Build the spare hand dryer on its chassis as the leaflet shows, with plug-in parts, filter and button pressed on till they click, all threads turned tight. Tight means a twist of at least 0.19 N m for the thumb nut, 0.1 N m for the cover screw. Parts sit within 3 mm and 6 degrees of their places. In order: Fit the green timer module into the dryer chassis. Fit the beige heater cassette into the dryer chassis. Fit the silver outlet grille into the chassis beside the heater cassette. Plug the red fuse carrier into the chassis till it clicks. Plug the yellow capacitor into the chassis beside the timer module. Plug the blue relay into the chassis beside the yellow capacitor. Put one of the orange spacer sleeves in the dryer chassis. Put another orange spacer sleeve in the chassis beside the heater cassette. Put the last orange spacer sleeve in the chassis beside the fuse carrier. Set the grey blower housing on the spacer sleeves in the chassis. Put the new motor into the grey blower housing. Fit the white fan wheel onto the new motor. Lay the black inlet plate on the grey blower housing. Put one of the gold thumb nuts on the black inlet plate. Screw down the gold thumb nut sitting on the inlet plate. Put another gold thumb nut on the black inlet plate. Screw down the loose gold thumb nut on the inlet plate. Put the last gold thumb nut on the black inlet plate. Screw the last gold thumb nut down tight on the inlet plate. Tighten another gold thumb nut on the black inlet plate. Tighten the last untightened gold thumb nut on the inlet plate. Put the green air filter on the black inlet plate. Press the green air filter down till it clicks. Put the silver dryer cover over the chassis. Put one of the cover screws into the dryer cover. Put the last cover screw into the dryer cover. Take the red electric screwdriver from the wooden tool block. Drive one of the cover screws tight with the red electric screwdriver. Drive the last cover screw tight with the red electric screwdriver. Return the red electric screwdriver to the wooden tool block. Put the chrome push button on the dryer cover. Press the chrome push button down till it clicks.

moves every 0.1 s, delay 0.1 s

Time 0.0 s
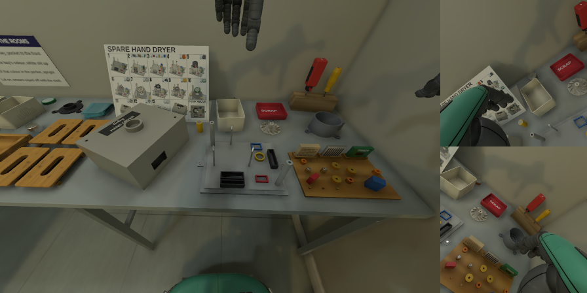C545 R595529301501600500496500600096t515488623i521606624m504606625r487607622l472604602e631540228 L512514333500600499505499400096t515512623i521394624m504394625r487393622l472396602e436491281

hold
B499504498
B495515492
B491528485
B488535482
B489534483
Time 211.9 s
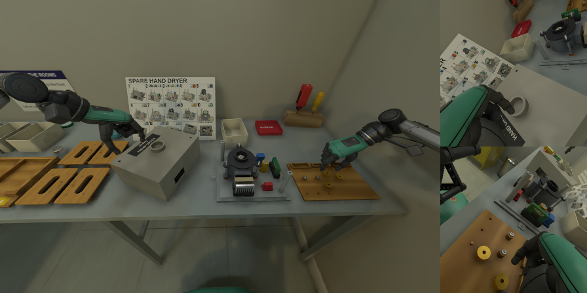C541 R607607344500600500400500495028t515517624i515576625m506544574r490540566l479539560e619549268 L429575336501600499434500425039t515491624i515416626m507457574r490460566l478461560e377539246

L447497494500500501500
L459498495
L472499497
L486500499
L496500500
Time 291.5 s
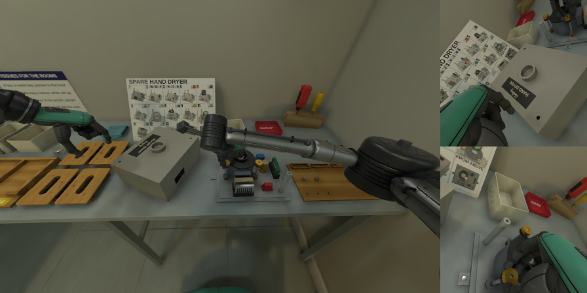C541 R508594340502600500552499585015t513531624i525560625m506561625r490543556l478542551e577552299 L407574333500600499434500425039t515491624i515416626m507457574r490460566l478461560e375537236

R501500501500522499500e483483508
R501500501500521500500e483482506
R501500501499521500500e483484505
R501500501499522500500t509533486e483483505
R501500501499522499500e484482504
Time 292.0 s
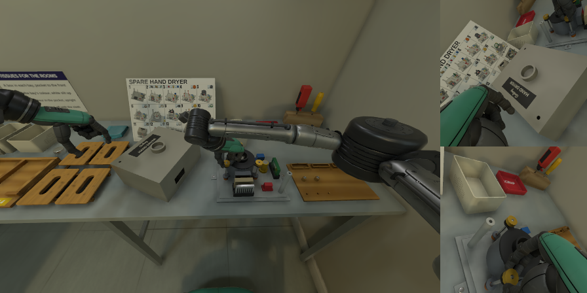C541 R508594340502600499579499562016t512530624i523561625m505561625r490543556l478542551e570545302 L407574333500600499434500425039t515491624i515416626m507457574r490460566l478461560e375537236

R501500501499522499500e483482503
R501500501500522500500e484483502
R501500500500522500500e485485501
R501500500499521500500t512533485i498484494e485488501
R501500501499520500500e487490500
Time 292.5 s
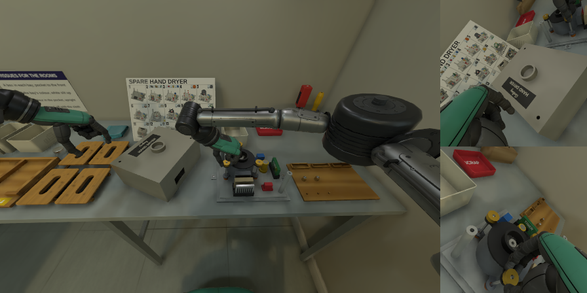C541 R508594340501600499596499527016t511530624i523560625m506561625r490543556l478542551e561536304 L407574333500600499434500425039t515491624i515416626m507457574r490460566l478461560e375537236

R501500501500513500500
hold
R500500500500500500500t514534485
hold
hold
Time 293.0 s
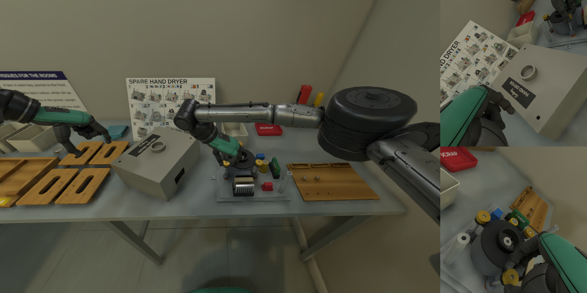C541 R508594340501600499599499513016t511530624i523560625m506562625r490543556l478542551e557533304 L407574333500600499434500425039t515491624i515416626m507457574r490460566l478461560e375537236

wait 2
Rt514532486i498485494m499484493
Rt507516496i499493498m500492497
R501501500t499500500i499500500m501500500e499495500
Rt500499500i499501500m501501500
Rt500499500i500502500m500502500
Rt501499500i500503500m499502500
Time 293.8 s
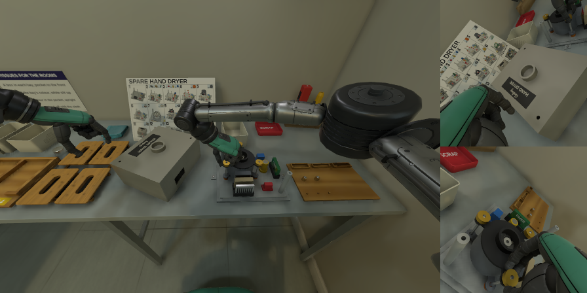C541 R508594340501600499599499513020t510527624i523561625m506564626r490543556l478542551e558532304 L407574333500600499434500425039t515491624i515416626m507457574r490460566l478461560e375537236

R500499500t501498500i500504500m500503500
R500490500500498500500t503493500i500511501m500508500r500500503l500500502e500489499
R500482500500493500500t504494500i500511501r500500504l501498505e503476497
R500483500500478500500t503497500i501506500r500498507l500499503e509471496
R500490499500463500500t502500500i501501500r500499504l501498505e520476495
R500495499500456500500e530483494
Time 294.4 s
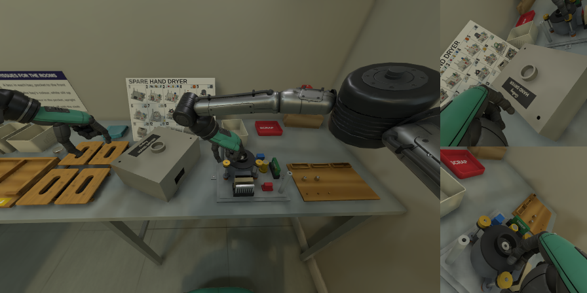C541 R508588340502600499594499535036t514521624i524572626m506572626r490542561l478540555e562522302 L407574333501600499434500425039t515491624i515416626m507457574r490460566l478461560e375537236

R501499498500454501500i500499500r500500502l501499504e534488493
R500501498500453501500l500500502
R500500499501453501500r500500502
R500502498500454501500r500499501l500500501
R500502498500456501500r500499501
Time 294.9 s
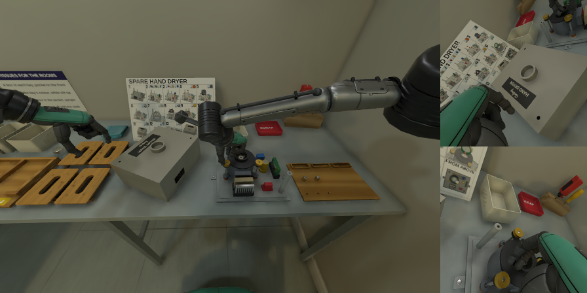C541 R508588340502600500543499590035t515522624i524571626m506572626r490542564l478539559e577518299 L407574333501600499434500425039t515491624i515416626m507457574r490460566l478461560e375537236

R500502499500465501500r500499501
R500501500501476501500r500499501
R500501501501488500500
R500500500500496500500
hold
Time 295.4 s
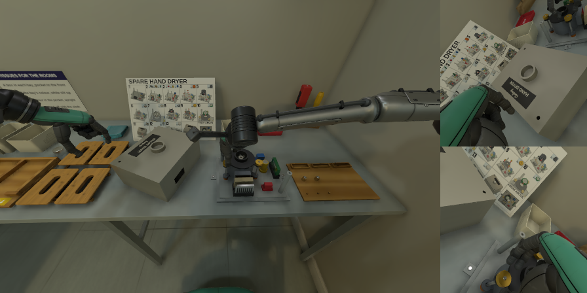C541 R508589340502600502488498599035t515522624i524571626m506572626r490540566l478539560e591520294 L407574333500600499434500425039t515491624i515416626m507457574r490460566l478461560e375537236

hold
R501506500t500499500i500501500
R501511500e500502501
R500512500500500501500e500503501
R500508501e499503501
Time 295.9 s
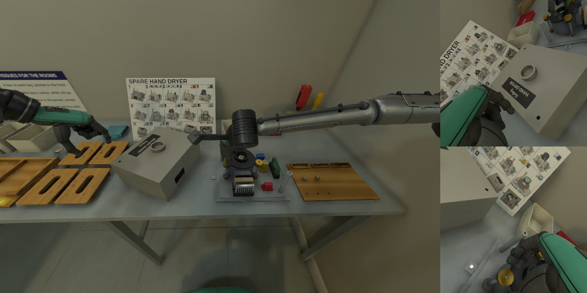C541 R508592340502600502488499599036t514521624i524572626m506572626r490540566l478539560e591521294 L407574333500600499434500425039t515491624i515416626m507457574r490460566l478461560e375537236

R500505500
hold
hold
Rm500501500
Rt501503500i500496500m500496500
Rt501505500i500494500m500494500
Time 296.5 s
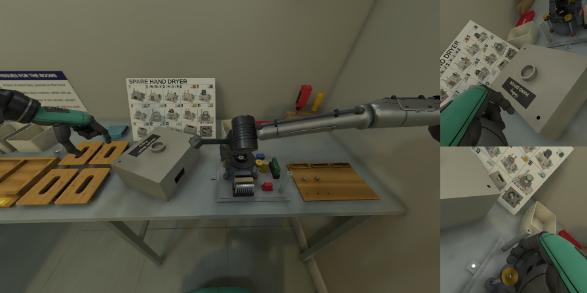C541 R508594340501600502488499599035t515522624i524571626m506571626r490540566l478539560e591522294 L407574333500600499434500425039t515491624i515416626m507457574r490460566l478461560e375537236

Ri500494500
Rt500504501i500494500m500494500
Rt500503501i500494500m500494500
Rt500504500i500494500m500494500
Rt500506499m500499499
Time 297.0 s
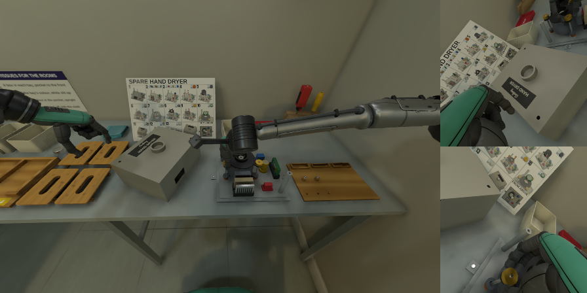C541 R508594340501600502488498599021t515527625i524563626m506563626r490540566l478539560e591522294 L407574333500600499434500425039t515491624i515416626m507457574r490460566l478461560e375537236

Rt500503499i499498499m500498499
Rt501515495i498492497m500492496r500500499l501500499
Rt502526491i498486495m500486494r500500497l501500497
hold
Rt502524492r500500497l501500497
Rt501527490i497486495m499486494r500500497l501500497
Rt502530488i496485494m499484493
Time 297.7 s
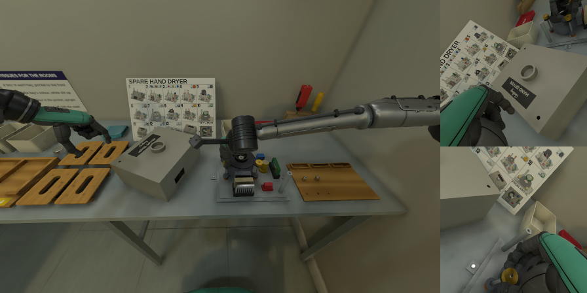C541 R508594340501600502488498599016t517530624i525561625m507562625r490540563l479539557e591522294 L407574333500600499434500425039t515491624i515416626m507457574r490460566l478461560e375537235

Rt502533486i496483493m498483492r500500497l500500498
R501500500500501500500r500501497l500500498
R501499500500507500500t501529488i498484494m499485493l500500498
R501499500500513500500t500524491i498487495m501487494r500501498l500501498
R501500500500516499500t501527489i497486495m501485493r500501498
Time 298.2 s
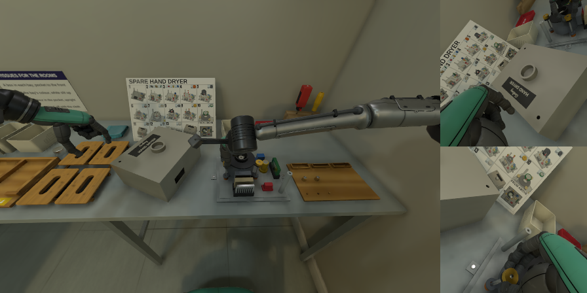C541 R508594340501600502495498600015t516531624i524560625m505562625r490540558l479539553e589522295 L407574333500600499434500425039t515491624i515416626m507457574r490460566l478461560e375537236

R501500500500517499500t502526490i497487495m499485493l500501499
R501500500500517500500t503525491i498488496m499486494r499501499l500501499
R502500500499517500500t505528489i498487495m499484493r499501499e487498505
R503500500499517499500t507531487i497487495m499482492l500501499
R502500500500517499500t508532486i497486495m498480491r500502499
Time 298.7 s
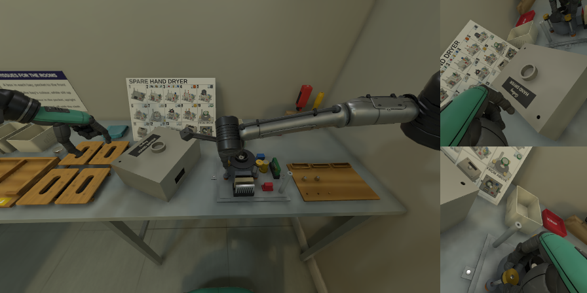C541 R508594340501600501522499598015t512531624i524559625m507563626r490542556l478541551e583522298 L407575333501600499434500425039t515491624i515416626m507457574r490460566l478461560e375537236

R502500500500517499500t509532486
R503500500500516500500t511532486i497487495
R502500500500513500500
R502500500499509500500
R502500500499507500500t513532486i496486494m500482491
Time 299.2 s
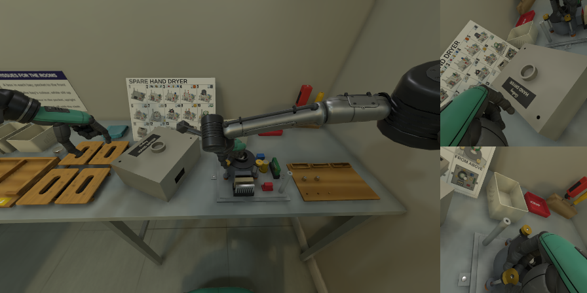C541 R508594340502600501548498588013t510532624i525558625m505562626r490543556l478542551e576524300 L407574333501600499434500425039t515491624i515416626m507457574r490460566l478461560e375537236

R503500500500506500500
R503500500500506500500
R502500500499506499500t515532486
hold
R502500500500502500500
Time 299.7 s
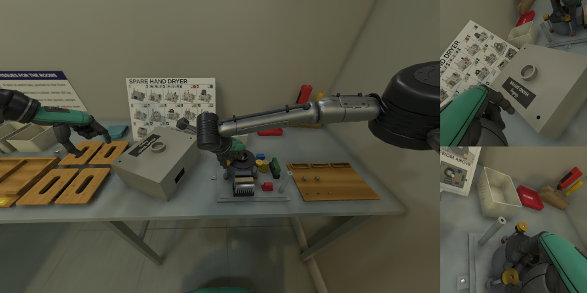C541 R508594340502600501557498582013t510532624i526558625m507562626r490543556l478542551e573524301 L407574333501600499434500425039t515491624i515416626m507457574r490460566l478461560e375537236

Rt516533486
hold
Rt513525490i496489495m499486493
Rt504509498i498496499m500495498
R502501500t499500500i500501500m500501500
Rt499499500i500501500m500501500
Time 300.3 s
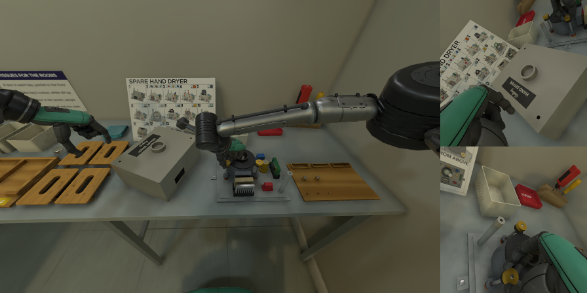C541 R508594340502600501558498582015t511530624i526558625m507563626r490543556l478542551e573524301 L407574333501600499434500425039t515491624i515416626m507457574r490460566l478461560e375537236

Rt500499500i500502500m500502500
Rt500499500i500502500m500502500
R501499500t501496500i500506500m500506500r500499501l500499501
R501490500500497500500t504492500i500511500m500511500r500499502e502492498
R501480502500492500500t504493500i498510500r500498506l500499504e510486495
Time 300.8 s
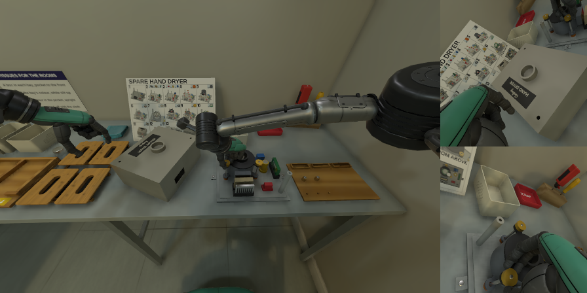C541 R508594340502600501558498581022t510527624i526563625m507565625r490543556l478541551e573524301 L407574333500600499434500425039t515491624i515416626m507457574r490460566l478461560e375537236

R504480507500478501500t503497500i498505500m500504500r500499504e522487491
R507485511499463501500t502500500m500499500r500499507l501499506e537493486
R509491513499455501500t501501500r500499505e545499482
R509494514500452501500t501501500m500498500r500498503l501499504e544503480 L501499500
R509499515500451501500r500500502e538508481
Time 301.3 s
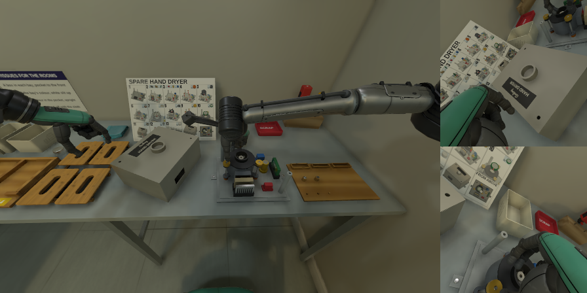C541 R511586345502600500505500600035t514522624i524571625m507572625r490540565l479539558e591520294 L407574333501600499434500425039t515491624i515416626m507457574r490460566l478461560e375537236

R509498515501452501500r500500501e532509482
R509499514501456502500
R508500514501460502500
R508502514500462501500
R507501514500462501500
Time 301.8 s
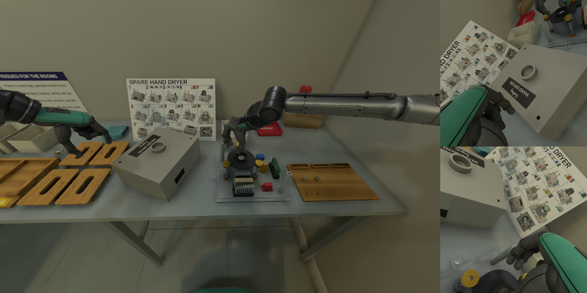C541 R515586352502600501436501577034t515522624i524571625m507571625r490540566l479539559e601525289 L407575333500600499434500425039t515491624i515416626m507457574r490460566l478461560e375537236

R507501513501462501500e494532508
R508503514501459500500e485536513
R510505515500455500500
R509504515500452500500
R507503515500454500500
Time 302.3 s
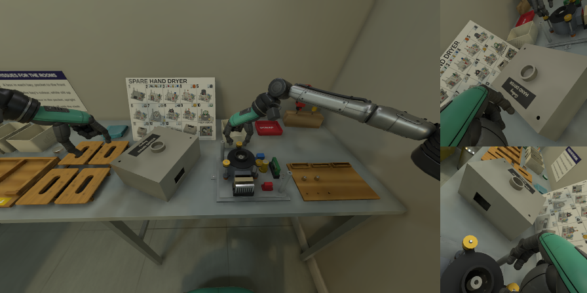C541 R520587360501600500400501504034t515522624i524571625m507571625r490540566l479539559e590540296 L407574333500600499434500425039t515491624i515416626m507457574r490460566l478461560e375537235

R505504511500463500500
R504503508501473500500
R504501504501485499500
hold
hold
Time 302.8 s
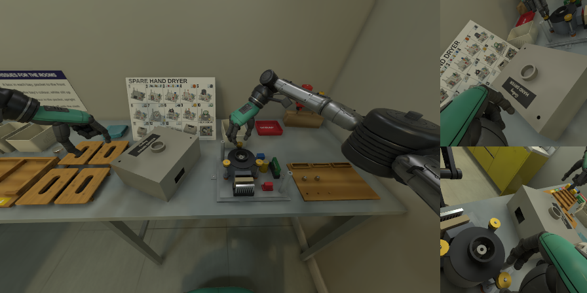C541 R522588364500600500411500455034t515522624i524571625m507571625r490540566l479539559e573541302 L407574333500600499434500425039t515491624i515416626m507457574r490460566l478461560e375537235

hold
R499506501t500499500i500501500m500501500
R499512501
R499513501501499500500
R500510501
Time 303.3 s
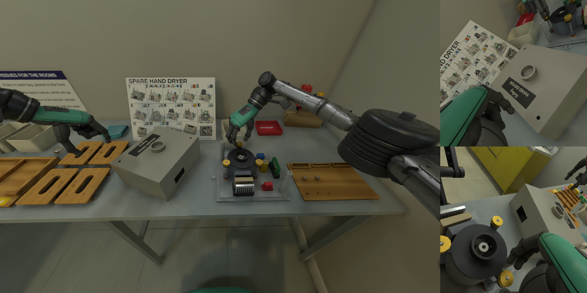C541 R522591364501600500411501454035t515522624i524572625m507572625r490540566l479539559e572542302 L407574333500600499434500425039t515491624i515416626m507457574r490460566l478461560e375537236

R500506500
hold
hold
Rt500503500i500497500m500497500
Rt500505500i500495500m500495500
Rm500495500
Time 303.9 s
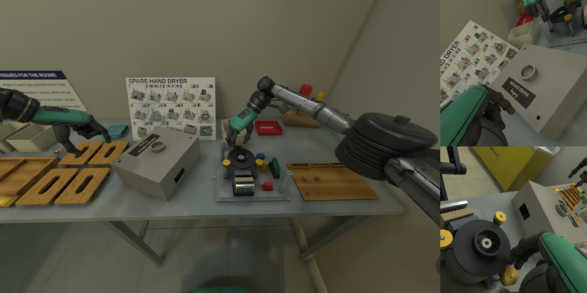C541 R522594364501600501411501454035t515522624i524572625m507572625r490540566l479539559e571543302 L407574333500600499434500425039t515491624i515416626m507457574r490460566l478461560e375537236

Rt500504500i500495500m500495500
Rt500504500i500495500m500495500
Rt500504500i500495500m500495500
Rt500504500i500495500m500495500
Rt501500500i499499500m500499500
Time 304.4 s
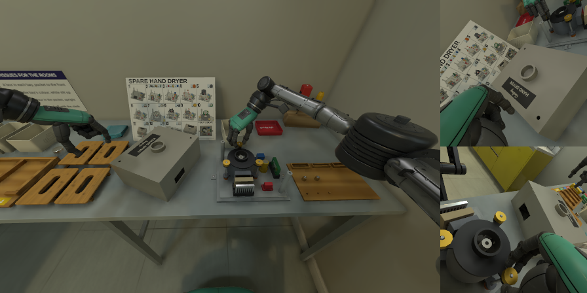C541 R522594364501600501411501454020t515528624i524564626m507564626r490540566l479539559e571543302 L407574333500600499434500425039t515491624i515416626m507457574r490460566l478461560e375537236

Rt501512496i499494498m499494497r500500499l500500499
Rt503525491i498488496m499489495r500500497l500500497
Rt504533486i497484494m499485492l501500497
Rt504531487i497484494r500500497
R500499500t504531487i497482494m499484493r500500497l501501498
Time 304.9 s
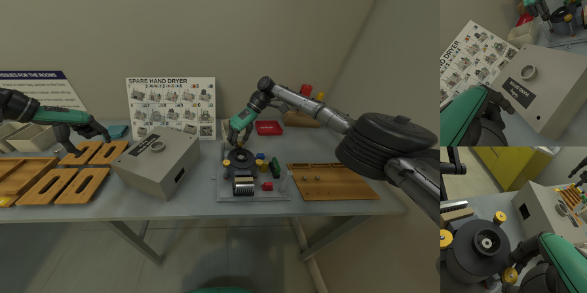C541 R522594364501600501411501454016t515531624i524563625m506562625r490540563l479539557e571543302 L407574333500600499434500425039t515491624i515416626m507457574r490460566l478461560e375537235

Rl500500498
Rr500500497l500500498
R500499500500502500500i497483493r500500497l500500498
R500499500500509500500e514497497
R500499500500517500500m500486493r500501498l500501498
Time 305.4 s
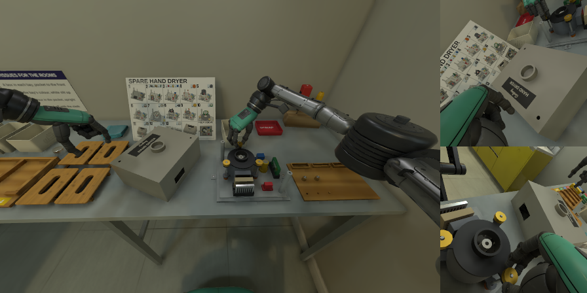C541 R522594364501600501411501454015t514531624i524562626m505561625r490540559l479539554e572543302 L407574333500600499434500425039t515491624i515416626m507457574r490460566l478461560e375537236

R500499500500521500500
R500499500500522501500
R500499499500522501500r499501499l500501499
R500499499500522500500
R499499500500522500500e520494491
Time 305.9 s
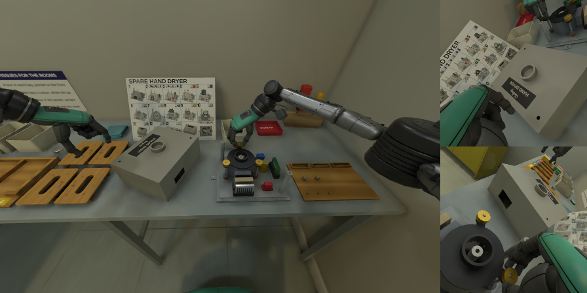C541 R522594364501600501401501489016t514531624i524562625m505561625r490541557l479541552e585544298 L407574333501600499434500425039t515491624i515416626m507457574r490460566l478461560e375537236

R499498500500522500500r500501499l500501499
R499498499500521500500
R499499499500521500500
R499499499500522500500
R499498499500522501500
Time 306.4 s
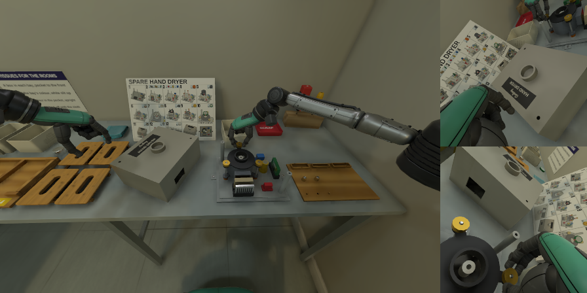C541 R522594364502600500404502529015t513531624i523562625m505561625r490542556l478542551e595541293 L407575333500600499434500425039t515491624i515416626m507457574r490460566l478461560e375537236

R499498499499522501500e509489495
R499499499499522500500
R499499499500521500500
R499499499500521500500
R499499499499522499500t508532486r500501500
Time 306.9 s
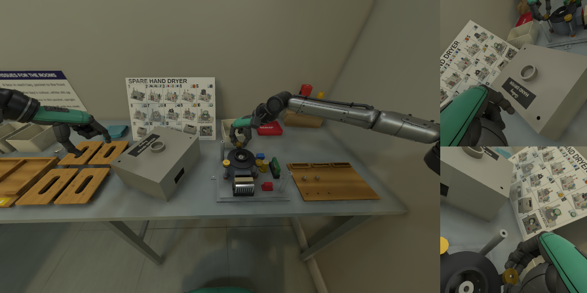C541 R522594364501600500423501564015t511531624i523561625m505561625r490542556l478542551e599536291 L407574333500600499434500425039t515491624i515416626m507457574r490460566l478461560e375537235

R499499499499521499500
R499499500500513500500
Rt510532487m500484493
hold
hold
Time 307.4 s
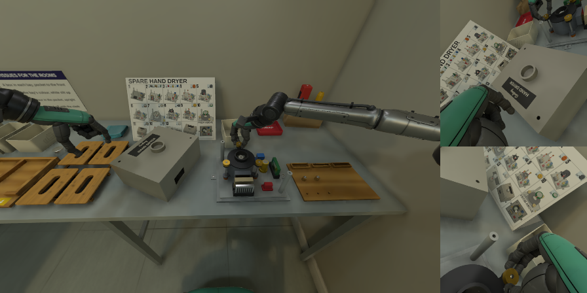C541 R521594364500600500444500583015t510531624i523561625m505562625r490543556l478542551e599533291 L407574333500600499434500425039t515491624i515416626m507457574r490460566l478461560e375537235

R499499500500510499500t511532486
R500499501501519498500e493491504
R500499501501523498500
R499500501500523499500
R499500501499524499500
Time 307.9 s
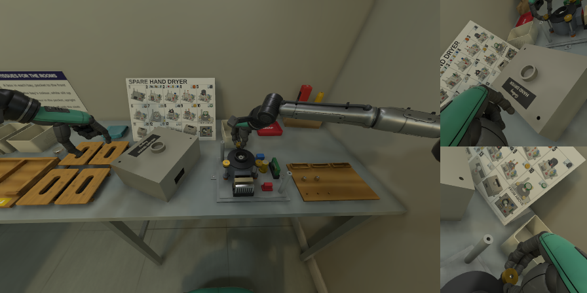C541 R522594365502600501467500594015t512531624i523561625m505561625r490543556l478542551e597531292 L407574333500600499434500425039t515491624i515416626m507457574r490460566l478461560e375537236

R500500501499524499500
R500500501500524499500
R500500501500522499500e485497508
R500500501500517499500t512532486
R500500501500512499500
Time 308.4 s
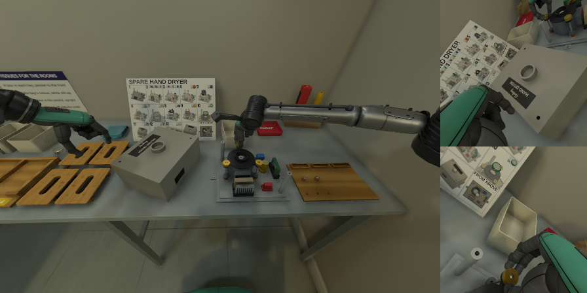C541 R521594365502600500503500600015t510531624i524561625m505561625r490543556l478542551e592531295 L407575333500600499434500425039t515491624i515416626m507457574r490460566l478461560e375537236

R500500501499510499500
R500500501499509500500t514533486
R500500501499508500500
R500500501500508499500
R500500500500498500500
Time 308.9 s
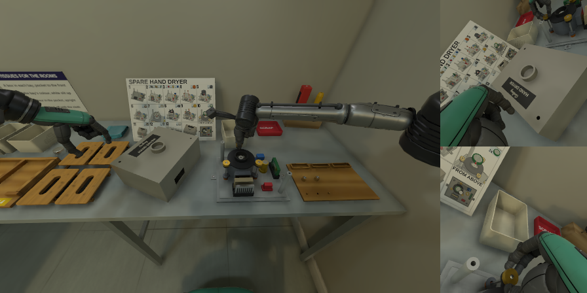C541 R521594365501600499520500598015t510531624i524560625m505562625r490543556l478542551e588530297 L407574333500600499434500425039t515491624i515416626m507457574r490460566l478461560e375537236

hold
Rt515533485i497484494
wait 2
Rt510522492i498489496m500490495
R499501500t502505499i500497499m500497499
Rt500499500i500501500m500501500
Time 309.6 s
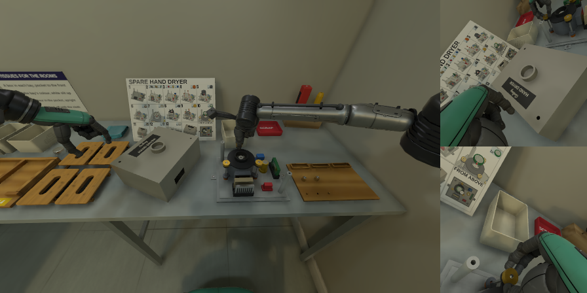C541 R521594365501600500518500598016t512531624i523561625m505561625r490543556l478542551e589531297 L407574333500600499434500425039t515491624i515416626m507457574r490460566l478461560e375537236

R500501500t500499500i500502500m500501500
R500501500t501499500i500502500m500502500
R500500500t502498500i500503500m500502500
R500495500500498500500t503493500i500507500m500507500r500499502l500499501
R500490500501494500500t504488500i500511500m501510500r500498504l501497503
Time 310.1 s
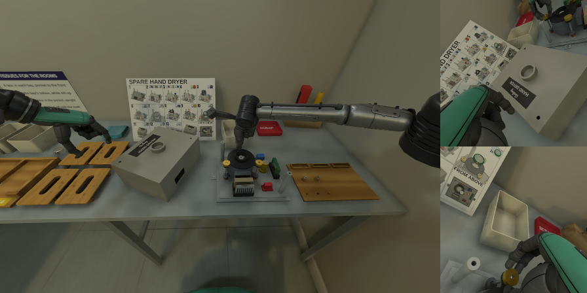C541 R521594365501600499519500598021t510528624i524564625m505564625r490543556l478542551e589531297 L407575333500600499434500425039t515491624i515416626m507457574r490460566l478461560e375537236

R501487499501487500500t503492500i500508500r500499503l500498504
R501489498501482499500t502497500r500499506l501499506
R501493499501482499500i500501500l501499505e512497493
R500497499500487500500r500499505e508497495
R500499500500493500500r500500502l500500502
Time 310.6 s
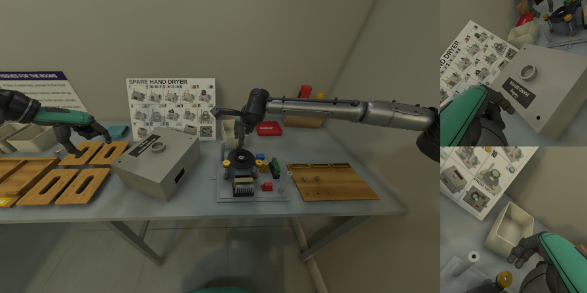C541 R522589365502600501493499600040t515519624i524574625m506574625r490541564l479539558e594529294 L407574333500600499434500425039t515491624i515416626m507457574r490460566l478461560e375537236

Rr500500502
Rl500500501
hold
Rt500502500i500498500m501497500
R501505500500500501500t500505500i500496500m501495500
R501510500i500496500m500495500
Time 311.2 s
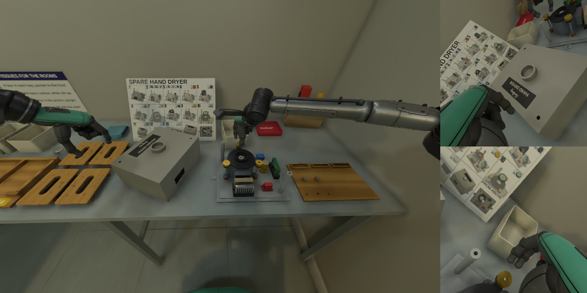C541 R521589365502600501489499599038t515520624i524573625m506573625r490541566l479539559e595530293 L407575333500600499434500425039t515491624i515416626m507457574r490460566l478461560e375537236

R501511500t500504500i500496500m500495500
R501509500t500503500i500496500m500495500
Rt500503500i500496500m500495500
Rt500503500i500496500m500495500
Rt500503500i500496500m500495500
